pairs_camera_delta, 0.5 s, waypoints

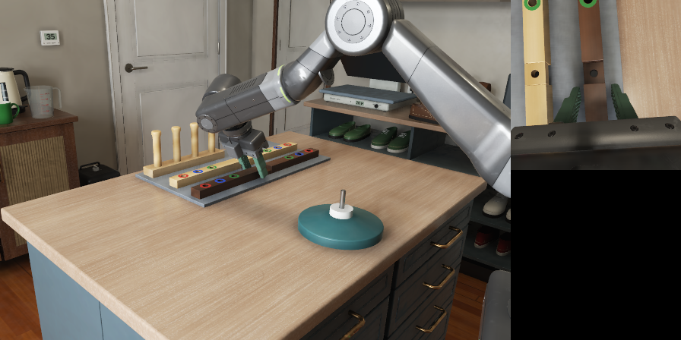R -1 -1 1114, 29 72 63, 74 24 -63, 44. Base. Camera 397, 3 -94 -33

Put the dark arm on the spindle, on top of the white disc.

position x=+0 y=+0 z=+1 rotation rx=+0.0 ry=-0.1 rz=+0.3 grip=-40
